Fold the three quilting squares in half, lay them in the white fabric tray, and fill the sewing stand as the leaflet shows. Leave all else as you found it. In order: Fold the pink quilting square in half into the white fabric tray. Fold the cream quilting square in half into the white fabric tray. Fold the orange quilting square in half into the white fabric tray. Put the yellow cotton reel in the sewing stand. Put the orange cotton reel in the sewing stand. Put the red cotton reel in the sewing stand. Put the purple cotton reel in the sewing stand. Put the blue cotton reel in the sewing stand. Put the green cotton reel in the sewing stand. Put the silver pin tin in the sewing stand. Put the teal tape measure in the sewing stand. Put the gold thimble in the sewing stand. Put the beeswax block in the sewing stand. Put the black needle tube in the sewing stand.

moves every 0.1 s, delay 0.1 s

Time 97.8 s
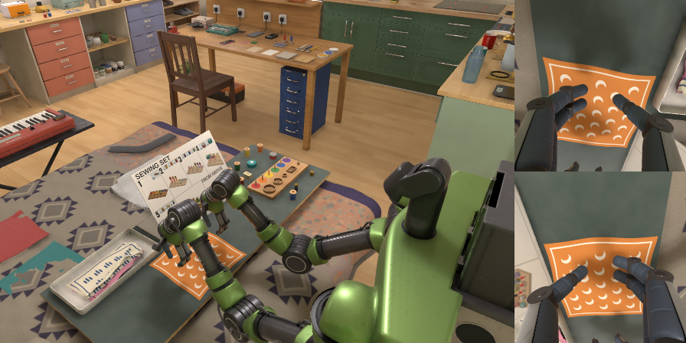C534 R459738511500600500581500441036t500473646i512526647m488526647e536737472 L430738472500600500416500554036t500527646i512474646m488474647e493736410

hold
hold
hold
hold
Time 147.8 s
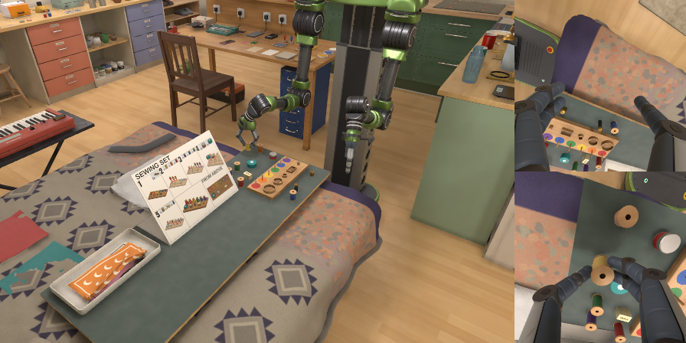C534 R487741664500600500597500475020t500482644i512519646m488519646e555705727 L593717583499600499475499403100t500559646i512442646m488442646e642704660

R524485457
R525488454
R525491454
R524494456
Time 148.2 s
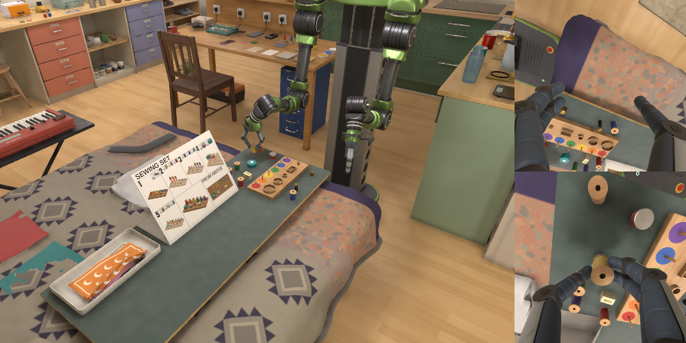C534 R494736650500600500597500475020t500482644i512519646m488519646e552704719 L593717583499600499475499403100t500559646i512442646m488442646e642704660

R523497458
R522499460
R522501460
R522502460
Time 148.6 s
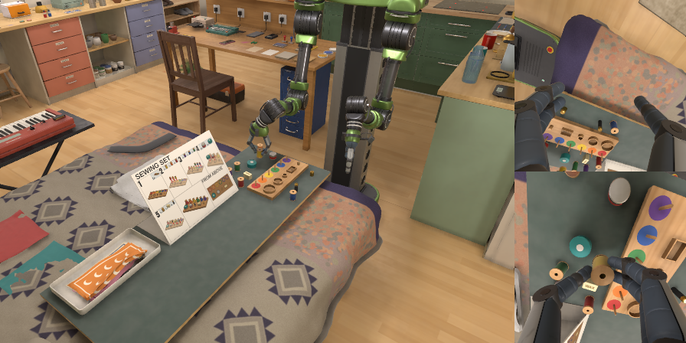C534 R501735636500600501597500475020t500482644i512519646m488519646e550702710 L593717583499600499475499403100t500559646i512442646m488442646e642704660

R522503461
R520504464
R517505469
R513505476
